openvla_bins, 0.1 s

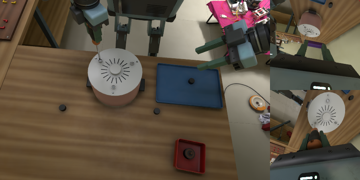R -127 -175 548, -6 39 92, 63 73 -27, 33. L 188 -90 496, -75 23 62, -5 91 -40, 46. Base. Camera 730, 7 -40 -92

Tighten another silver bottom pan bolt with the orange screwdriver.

128 128 128 131 111 89 0 128 128 128 128 128 128 107 128 128 128
